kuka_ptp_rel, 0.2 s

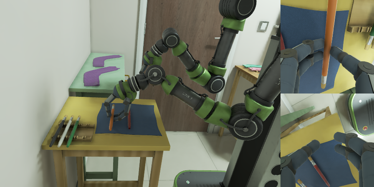R joints -11 -1 136 -18 -98 -160, 445 -185 109, 0 0 -100, -96 30 0, 23, tips 0 -21 145, 12 19 146, -12 19 146. L joints -24 8 106 -26 -55 -153, 616 52 47, 40 0 -92, 92 0 40, 7, tips 0 12 145, 12 -12 146, -12 -12 147. Torso joints 528. Base. Camera 580 753 465, -9 -91 -41, -100 6 8

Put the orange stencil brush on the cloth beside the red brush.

R: GRIP(23.9)
L: PTP_REL {A1 -6.43, A2 -3.25, A3 3.29, A4 -6.44, A5 -2.44, A6 6.15}
L: GRIP(0.0)
